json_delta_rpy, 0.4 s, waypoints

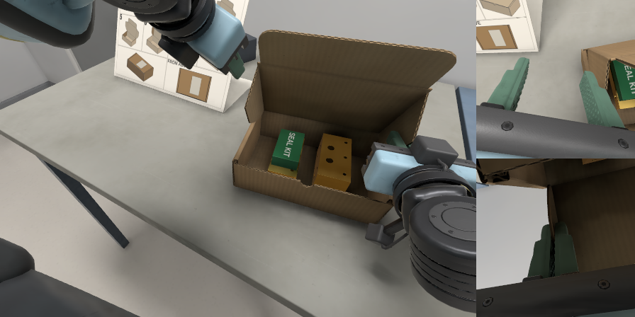R 548 -125 125, 97 1 -24, -1 100 -1, 2. L 541 166 217, 72 1 -69, -29 -90 -32, 57. Base. Head 19 47. Camera 213 26 371, 65 22 -73, 32 -95 0

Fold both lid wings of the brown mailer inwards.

{"right": {"position": {"x": 2.1, "y": -0.6, "z": -3.3}, "rotation": {"roll": -0.1, "pitch": 0.6, "yaw": -0.2}, "grip": 0.00}, "left": {"position": {"x": 42.9, "y": -29.9, "z": 45.4}, "rotation": {"roll": 15.8, "pitch": 9.9, "yaw": -21.6}}, "base": {"forward": 0.0, "left": 0.1, "turn_left": 0.0}, "head": {"pan": -0.1, "tilt": 0.0}}
